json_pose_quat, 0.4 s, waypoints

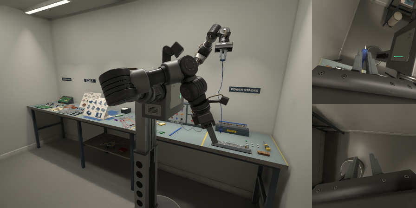R 430 -396 412, 38 20 -90, 34 -94 -6, 30. L 386 160 747, 8 -53 -85, -99 -12 -2, 11. Base. Camera 486 -975 659, -46 86 -21, 88 47 1
{"right": {"position": [0.430, -0.396, 0.412], "rotation": [0.067, -0.962, -0.161, -0.209], "gripper": 0.030}, "left": {"position": [0.386, 0.160, 0.747], "rotation": [0.177, 0.717, -0.640, 0.213], "gripper": 0.011}, "base": [0.000, 0.000, 0.000]}

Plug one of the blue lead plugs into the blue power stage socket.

{"right": {"position": [0.435, -0.396, 0.410], "rotation": [0.068, -0.963, -0.161, -0.207]}, "left": {"position": [0.391, 0.160, 0.745], "rotation": [0.178, 0.717, -0.640, 0.211], "gripper": 0.000}, "base": [-0.014, 0.000, 0.009]}
